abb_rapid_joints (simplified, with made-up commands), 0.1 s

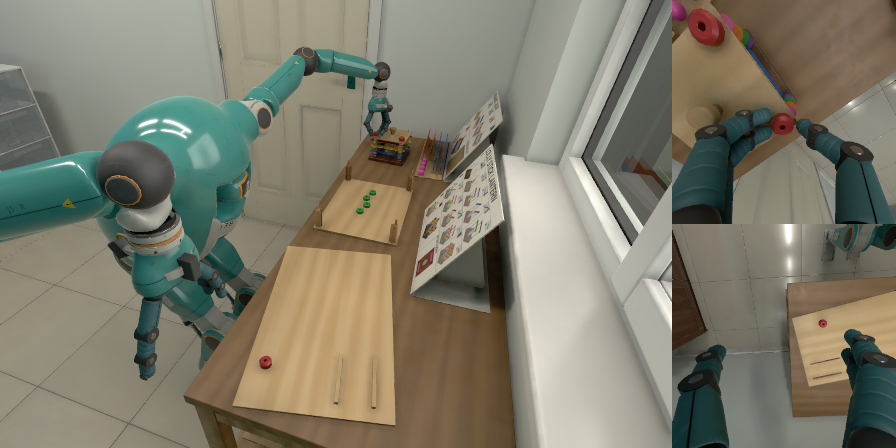R joints 116 122 -67 111 113 -104 -70, 365 -471 251, 0 0 -100, 0 100 0, 126, tips 0 -75 146, 12 74 147, -12 74 147. L joints 43 117 -43 63 -54 77 -165, 382 709 124, 1 0 -100, -68 -73 0, 27, tips 0 22 145, 12 -21 146, -12 -21 146. Torso joints 344. Base. Camera 667 -733 666, -24 78 -57, 95 31 3
T_ROB_R: MoveAbsJ [116.5,122.1,-67.3,110.6,113.0,-104.2,-70.0], v10, fine, tool0;
T_ROB_R: g_MoveTo 126.1;
T_ROB_R: Set_thumb [0.0,-74.9,145.6];
T_ROB_R: Set_index [11.5,73.7,146.7];
T_ROB_R: Set_middle [-11.5,73.6,146.7];
T_ROB_L: MoveAbsJ [43.2,116.8,-42.6,62.6,-53.7,77.3,-164.6], v10, fine, tool0;
T_ROB_L: g_MoveTo 26.8;
T_ROB_L: Set_thumb [0.0,22.5,145.4];
T_ROB_L: Set_index [11.5,-21.5,146.1];
T_ROB_L: Set_middle [-11.5,-21.3,146.2];
Set_torso [344.1];
Set_base [0.0,0.0,0.0];

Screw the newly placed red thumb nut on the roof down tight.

T_ROB_L: MoveAbsJ [41.1,116.3,-39.9,61.8,-54.3,78.2,-137.8], v150, fine, tool0;
T_ROB_L: g_MoveTo 27.1;
T_ROB_L: Set_index [11.5,-21.7,146.1];
T_ROB_L: Set_middle [-11.5,-21.5,146.1];
Set_base [0.0,-0.2,0.0];
